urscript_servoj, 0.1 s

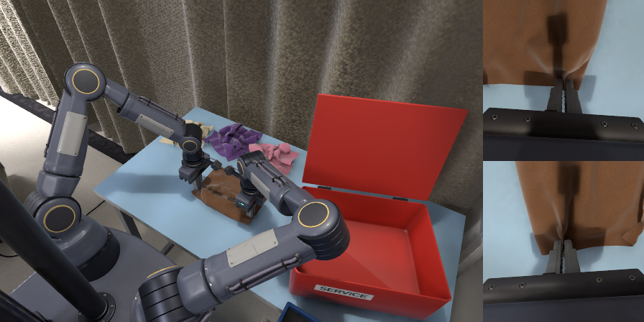R joints 32 54 57 105 -69 71 -33, 452 -157 26, -1 0 -100, 100 1 -1, 3. L joints -6 46 20 102 -43 52 -35, 444 58 26, -1 0 -100, -100 -1 1, 4. Torso joints 515. Base. Camera -55 -451 868, 58 38 -72, 55 -84 0
servoj([0.5541, 0.9460, 0.9934, 1.8339, -1.2095, 1.2454, -0.5818]) # right
rq_move(247) # right
servoj([-0.1101, 0.8035, 0.3431, 1.7723, -0.7516, 0.9022, -0.6188]) # left
rq_move(246) # left
set_torso([0.515])
set_base([0.000, 0.000, 0.0000])

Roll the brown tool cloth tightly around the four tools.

servoj([0.5547, 0.9283, 1.0054, 1.8352, -1.1904, 1.2563, -0.5876]) # right
rq_move(250) # right
servoj([-0.1177, 0.7853, 0.3465, 1.7789, -0.7478, 0.9119, -0.6143]) # left
rq_move(251) # left
set_base([0.000, 0.000, 0.0001])
